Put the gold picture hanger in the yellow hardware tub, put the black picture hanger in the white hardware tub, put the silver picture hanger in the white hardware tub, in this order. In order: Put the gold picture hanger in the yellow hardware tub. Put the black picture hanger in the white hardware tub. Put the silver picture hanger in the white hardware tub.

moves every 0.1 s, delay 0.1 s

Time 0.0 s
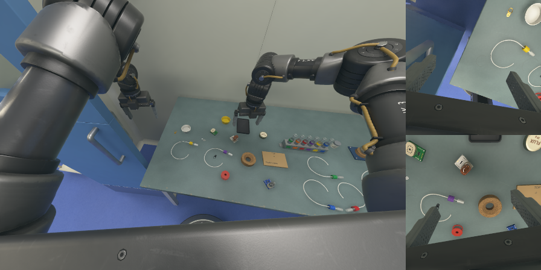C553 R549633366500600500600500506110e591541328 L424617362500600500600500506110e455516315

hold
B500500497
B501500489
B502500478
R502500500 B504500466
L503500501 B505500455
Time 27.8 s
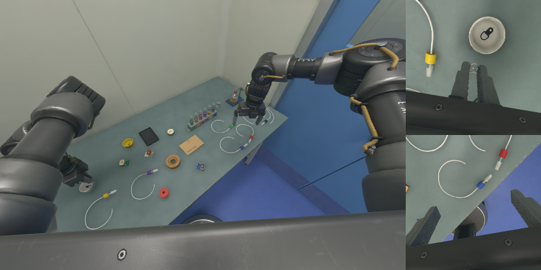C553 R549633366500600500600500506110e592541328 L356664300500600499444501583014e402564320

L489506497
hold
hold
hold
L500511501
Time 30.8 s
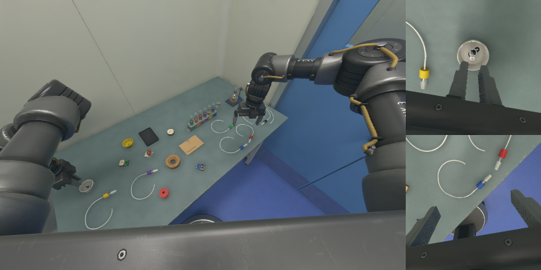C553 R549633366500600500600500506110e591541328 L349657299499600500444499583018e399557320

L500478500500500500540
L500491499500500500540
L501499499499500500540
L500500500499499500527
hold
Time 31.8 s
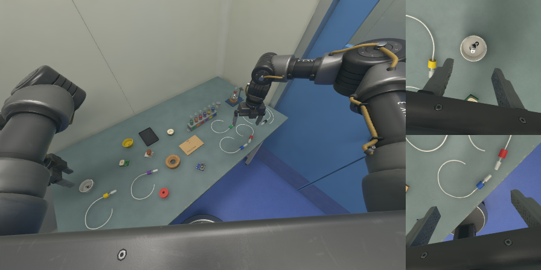C553 R549633366500600500600500506110e591541328 L350649299500600500444500583060e399553321

hold
hold
hold
hold
hold
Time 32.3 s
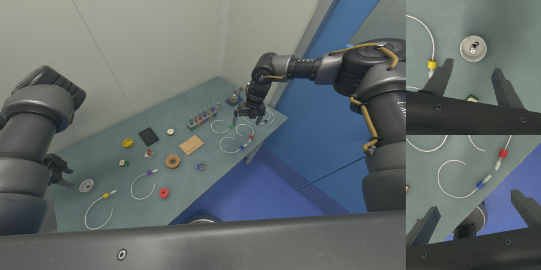C553 R549633366500600500600500506110e591541328 L350650299500600500444500583060e399553320

done
